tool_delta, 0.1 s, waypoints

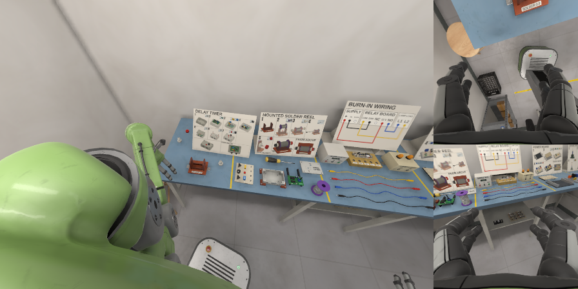R 705 698 -70, 42 29 86, 90 0 -44, 92, tips 18 -54 147, 18 54 147, -18 54 147, -18 -54 147. L -281 629 354, 0 100 0, 90 0 -43, 126, tips 18 74 147, 18 -74 147, -18 -74 147, -18 74 147. Base. Head 26 51. Camera 868, 0 78 63, 100 0 0

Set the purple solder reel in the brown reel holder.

R499502499500500500499t500499500i500500500m500500500r500500500 L498502499500500500500 B542537563
